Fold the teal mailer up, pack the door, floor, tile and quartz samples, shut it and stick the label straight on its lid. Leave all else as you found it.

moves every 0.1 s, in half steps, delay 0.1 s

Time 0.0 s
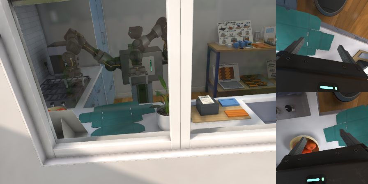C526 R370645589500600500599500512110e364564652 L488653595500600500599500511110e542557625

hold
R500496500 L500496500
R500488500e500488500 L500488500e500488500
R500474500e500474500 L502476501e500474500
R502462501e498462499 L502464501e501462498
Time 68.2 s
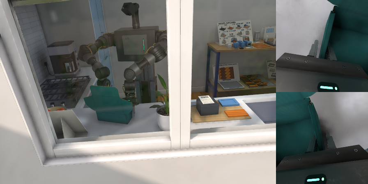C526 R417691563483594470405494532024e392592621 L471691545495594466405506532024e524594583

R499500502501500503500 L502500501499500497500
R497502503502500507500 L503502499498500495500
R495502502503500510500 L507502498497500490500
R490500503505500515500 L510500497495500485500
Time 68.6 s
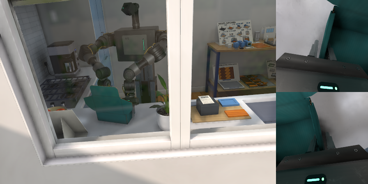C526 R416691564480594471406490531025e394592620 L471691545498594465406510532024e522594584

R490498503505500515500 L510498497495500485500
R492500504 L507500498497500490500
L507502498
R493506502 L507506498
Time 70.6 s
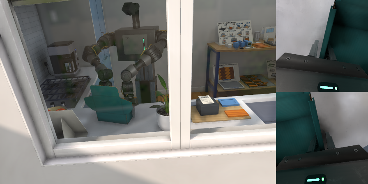C526 R416694565477594476406485531025e399595618 L472694545504594468406515532025e516597586

hold
hold
hold
hold
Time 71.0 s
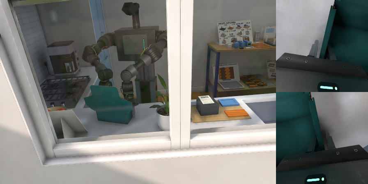C526 R416694565477594477406484531025e400595618 L472694545504594468407515532025e516597586

hold
hold
hold
hold
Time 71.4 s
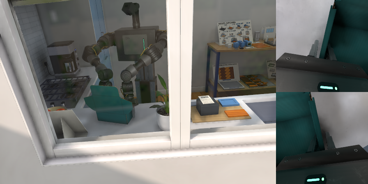C526 R416694565477594477406484531025e400595618 L472694546505594468407516532025e516597586

hold
hold
L506542489
hold
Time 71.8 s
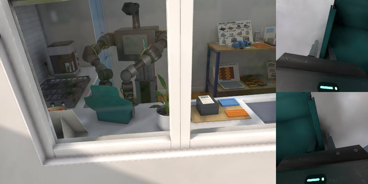C526 R416694565476594477406484531025e400595618 L472694546505594468407516532025e516597586

hold
hold
hold
hold
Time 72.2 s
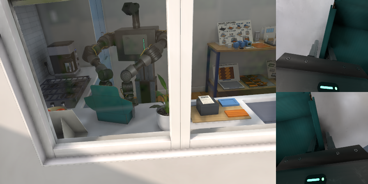C526 R416694565476594477406484531025e400595618 L472694546505594468407516532025e516597586

hold
R489538494491500507503 L506542489489500500503
hold
hold
hold
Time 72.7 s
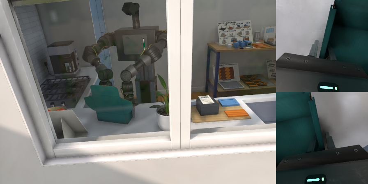C526 R416694565476594477406484531028e400595618 L472694546505595468407516532025e516597586

R491538495490500505503 L506540489487500500506
hold
hold
hold
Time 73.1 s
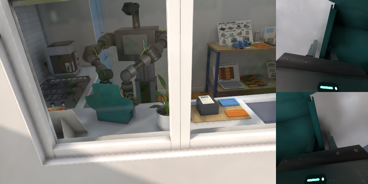C526 R416694565476594477407483531030e400595618 L472694545506594467407516531031e516597587

hold
hold
R494524494490498503505 L501526490490502503504
R496510492489498500500 L499512491491502507500
